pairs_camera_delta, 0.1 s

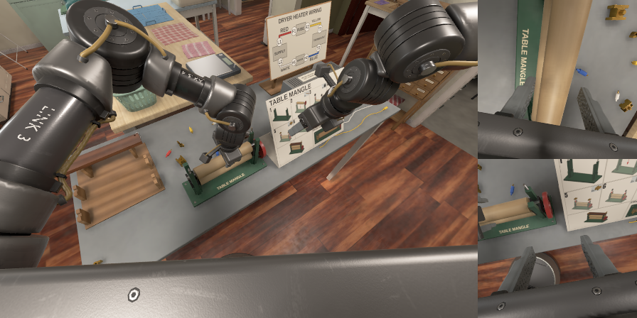R 183 -94 528, -23 21 95, 84 -45 30, 64. L -54 -9 663, -17 32 93, -47 -86 21, 60. Base. Camera 694, 0 -56 -83

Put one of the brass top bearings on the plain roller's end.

R: position x=+0 y=+0 z=+0 | L: position x=-24 y=-20 z=-23 rotation rx=-4.2 ry=+5.3 rz=+9.7 | base forward=+0 left=+0 turn_left=+0.0
